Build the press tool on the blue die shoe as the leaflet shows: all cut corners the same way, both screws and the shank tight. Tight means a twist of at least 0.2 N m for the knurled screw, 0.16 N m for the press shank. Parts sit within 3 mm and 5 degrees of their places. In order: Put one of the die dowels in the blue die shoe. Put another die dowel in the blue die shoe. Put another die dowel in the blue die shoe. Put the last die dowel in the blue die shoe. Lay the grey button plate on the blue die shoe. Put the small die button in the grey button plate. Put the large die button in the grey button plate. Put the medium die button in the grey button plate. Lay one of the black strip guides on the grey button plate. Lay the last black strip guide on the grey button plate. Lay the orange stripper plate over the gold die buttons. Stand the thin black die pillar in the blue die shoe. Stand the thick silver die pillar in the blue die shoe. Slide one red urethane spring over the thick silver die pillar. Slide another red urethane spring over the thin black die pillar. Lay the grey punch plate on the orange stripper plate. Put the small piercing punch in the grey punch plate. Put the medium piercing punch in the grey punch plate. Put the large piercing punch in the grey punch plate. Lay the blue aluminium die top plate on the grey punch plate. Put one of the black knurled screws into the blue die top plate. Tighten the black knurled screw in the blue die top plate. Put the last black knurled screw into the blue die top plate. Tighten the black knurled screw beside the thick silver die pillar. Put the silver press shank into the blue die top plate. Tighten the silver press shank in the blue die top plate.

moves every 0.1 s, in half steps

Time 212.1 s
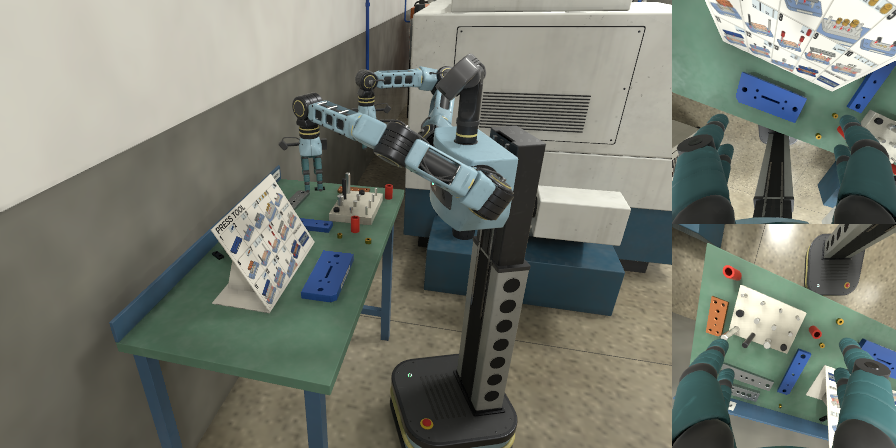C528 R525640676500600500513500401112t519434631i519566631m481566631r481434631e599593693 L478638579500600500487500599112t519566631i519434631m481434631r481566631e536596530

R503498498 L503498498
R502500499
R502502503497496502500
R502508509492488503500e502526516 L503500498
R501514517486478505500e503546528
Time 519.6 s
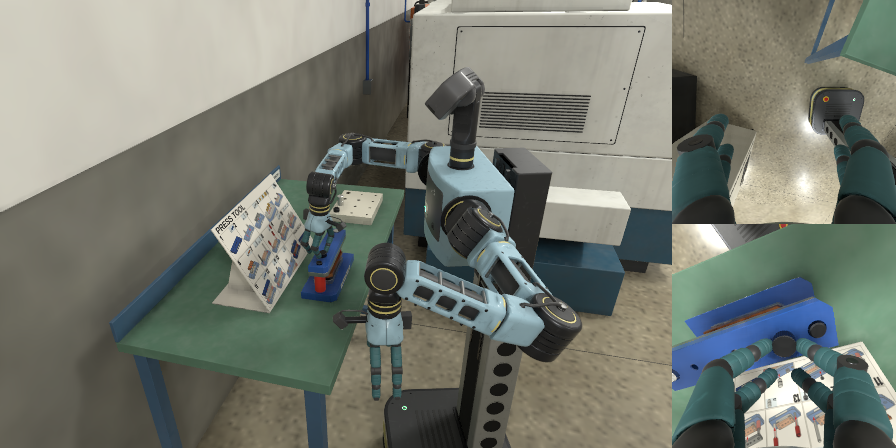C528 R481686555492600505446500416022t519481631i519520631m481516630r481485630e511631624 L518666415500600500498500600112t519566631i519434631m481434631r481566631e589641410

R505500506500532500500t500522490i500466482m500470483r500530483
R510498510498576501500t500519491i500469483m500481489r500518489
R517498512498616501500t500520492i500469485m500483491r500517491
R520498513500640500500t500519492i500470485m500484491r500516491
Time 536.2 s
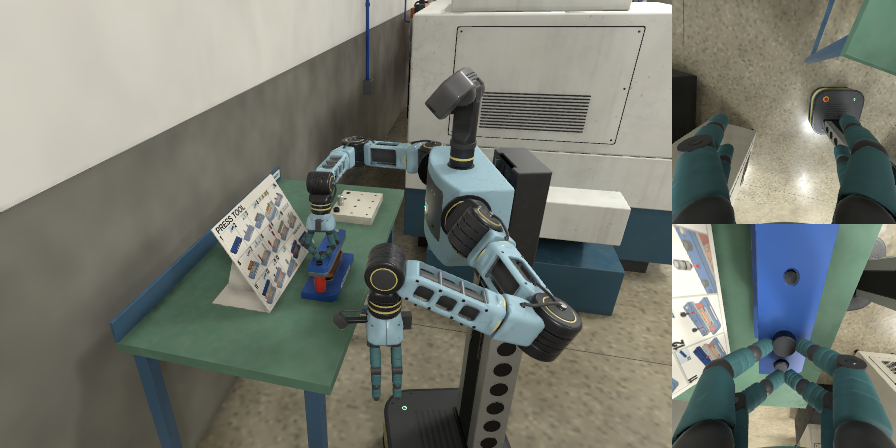C528 R484686548498598483599500486020t519482631i519518631m481507627r481494627e513635629 L518666415500600500498500600112t519566631i519434631m481434631r481566631e589640410

R500498503500520500500t500519493i499471486m500485492r500514492
R498498504500534500500t500520492i499470485m500484491r500515491
R498498504498540501500t500519492i499470485m500486492
R498498504498536501500t500518493i499471487m500487493r500514493
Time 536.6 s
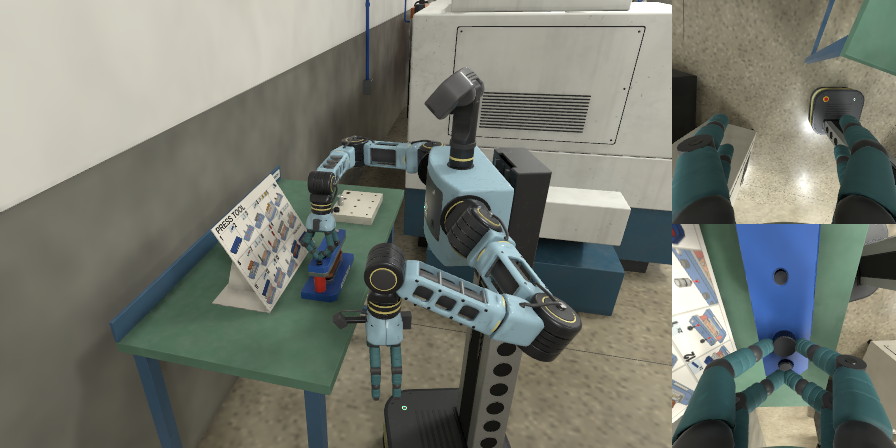C528 R484686548495598483596500471019t519483631i519518631m481506627r481495627e513635629 L518666415500600500498500600112t519566631i519434631m481434631r481566631e589640410

Ri499472487r500513493
hold
Rt500517493i499473487m500488493r500512493
Ri499474488m500489494r500512494
hold
R503500500500502500500
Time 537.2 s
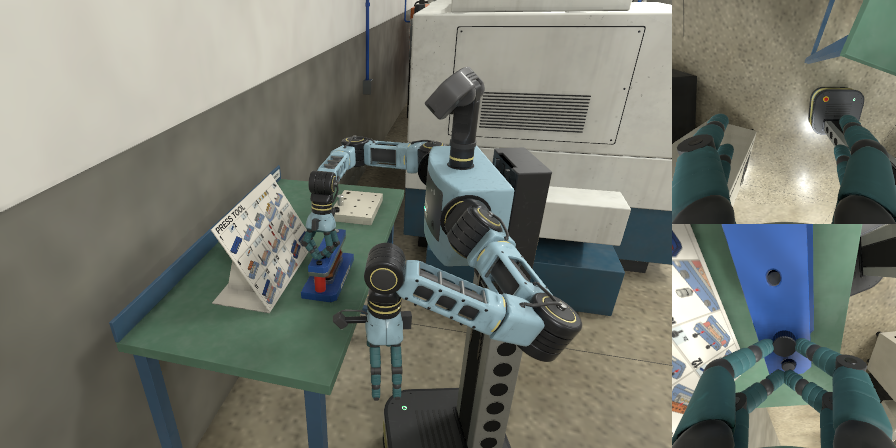C528 R483686548493598483593500462019t518483631i519518631m481506627r481495627e513635629 L518666415500600500498500600112t519566631i519434631m481434631r481566631e589640410

R501500502500514500500
R500500503500528500500
R498498504500538500500
R498498504500540500500t501516494i499474488r500511494
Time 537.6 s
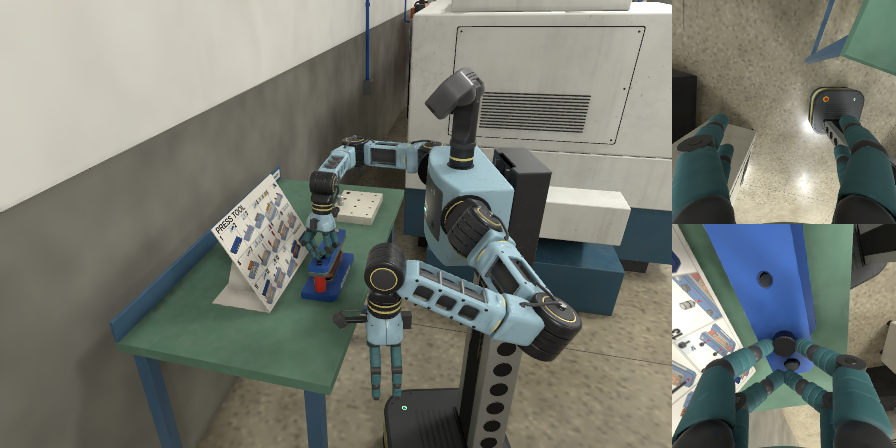C528 R483686548491598485586500449019t518483631i519518631m481506627r481495627e513635629 L518666415500600500498500600112t519566631i519434631m481434631r481566631e589640410

R500498503500530500500i499474488
Ri499474488
R502500503t500516494i499474488
Ri499474488m500490495
Ri499475488
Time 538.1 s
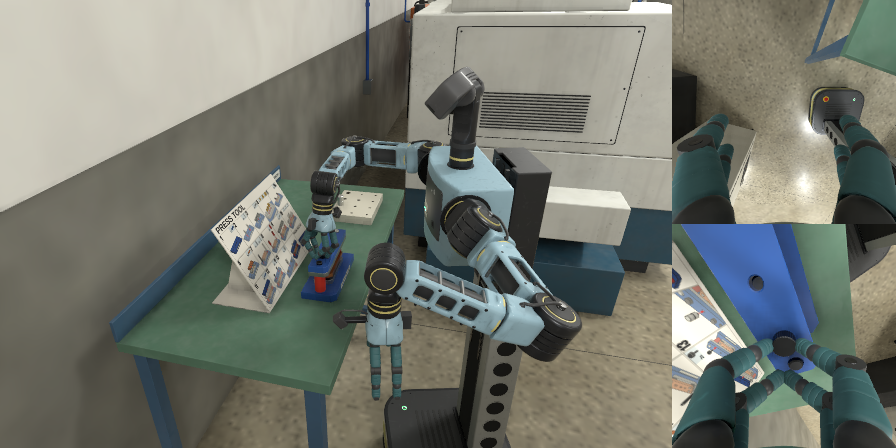C528 R482686549489598486580500440019t518482631i519518631m481506627r481495627e513634629 L518666415500600500498500600112t519566631i519434631m481434631r481566631e589640410

Ri499475488
R502498503500508500500i499475489
R501498504500522500500i499475489
R499498506500534500500i499475488e498490497
R499498506500540500500i498475488
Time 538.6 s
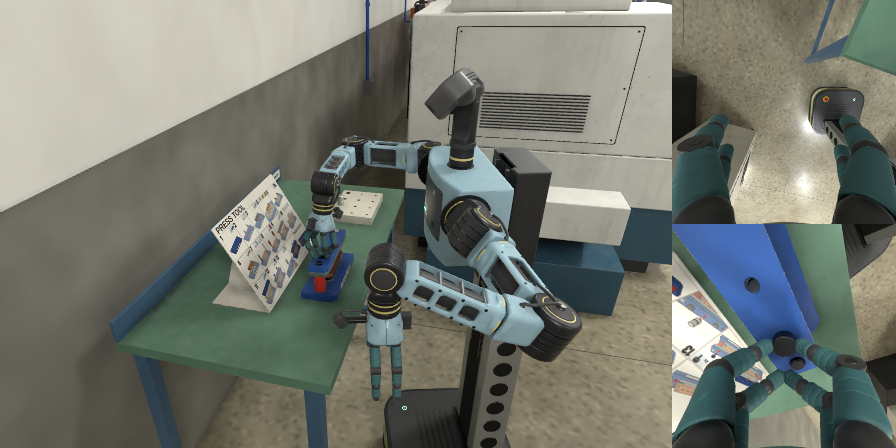C528 R482686549489598487576500435019t518483631i519518631m481506627r481495627e513634629 L518666415500600500498500600112t519566631i519434631m481434631r481566631e589640410

R499498506500536500500i498475488
Ri498475489
Ri498475489
Ri498475489
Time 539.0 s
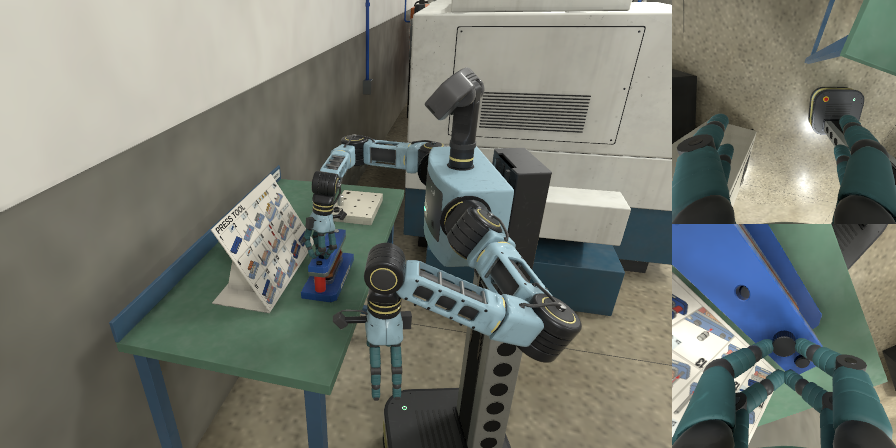C528 R482686549486598489563500423019t518482631i519518631m481506627r481495627e513633629 L518666415500600500498500600112t519566631i519434631m481434631r481566631e589641410

Ri498475489
Ri498475489
R501498502498502501500i498475489
R501498502498510501500i498475489
R501498504500520500500i498475489
R501500504500528500500i498475489
